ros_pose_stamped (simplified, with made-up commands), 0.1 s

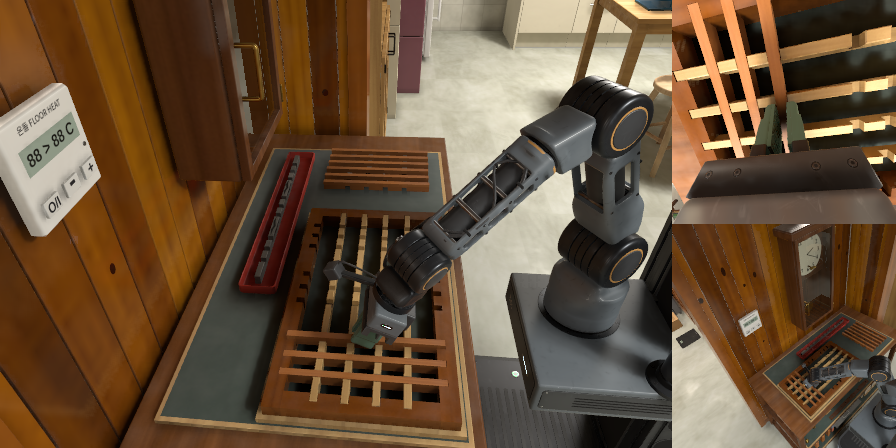R 492 215 836, 42 0 -91, 0 -100 0, 11. Camera 455 761 1488, 11 -79 -61, -99 -12 -3
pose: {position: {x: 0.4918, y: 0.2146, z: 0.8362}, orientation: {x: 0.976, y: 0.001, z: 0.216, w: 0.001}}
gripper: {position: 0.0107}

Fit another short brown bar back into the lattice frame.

pose: {position: {x: 0.4918, y: 0.2147, z: 0.8261}, orientation: {x: 0.976, y: 0.001, z: 0.216, w: 0.001}}
gripper: {position: 0.0000}
